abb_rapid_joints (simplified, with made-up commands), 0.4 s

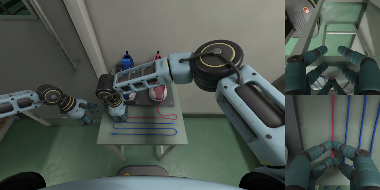R joints 94 -9 -113 83 -83 72 89, 382 97 840, 0 -9 -100, -100 -1 0, 0, tips 19 -6 131, 19 7 131, -19 6 131, -19 -6 131. L joints 91 78 -120 119 -80 48 30, 382 233 821, 0 -44 -90, 100 0 0, 18, tips 19 17 131, 19 -17 131, -19 -16 131, -19 16 131. Torso joints 682. Base. Head 0 55. Camera 141 3 1371, 56 0 -83, 0 -100 0
T_ROB_R: MoveAbsJ [94.1,-9.0,-113.0,82.7,-83.4,72.1,89.4], v10, fine, tool0;
T_ROB_R: g_MoveTo 0.0;
T_ROB_R: Set_thumb [18.5,-6.2,130.7];
T_ROB_R: Set_index [18.6,6.6,130.6];
T_ROB_R: Set_middle [-18.6,6.5,130.8];
T_ROB_R: Set_ring [-18.6,-6.2,130.9];
T_ROB_L: MoveAbsJ [91.4,77.6,-120.0,118.5,-80.0,48.2,30.2], v10, fine, tool0;
T_ROB_L: g_MoveTo 17.9;
T_ROB_L: Set_thumb [18.8,17.0,130.7];
T_ROB_L: Set_index [18.6,-17.0,130.9];
T_ROB_L: Set_middle [-18.6,-16.5,131.3];
T_ROB_L: Set_ring [-18.6,16.2,131.4];
Set_torso [681.7];
Set_base [0.0,0.0,0.0];
Set_head [0.1,55.0];

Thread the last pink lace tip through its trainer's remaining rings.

T_ROB_R: MoveAbsJ [93.6,-9.4,-113.2,82.0,-83.5,71.9,89.2], v10, fine, tool0;
T_ROB_R: Set_thumb [18.5,-3.9,129.7];
T_ROB_R: Set_index [18.6,2.4,128.7];
T_ROB_R: Set_middle [-18.6,2.4,128.8];
T_ROB_R: Set_ring [-18.6,-2.2,128.9];
T_ROB_L: g_MoveTo 17.7;
T_ROB_L: Set_thumb [19.1,16.9,130.7];
T_ROB_L: Set_index [18.6,-17.1,130.9];
T_ROB_L: Set_middle [-18.6,-16.1,131.1];
T_ROB_L: Set_ring [-18.6,16.3,131.4];
Set_base [0.0,0.1,0.0];
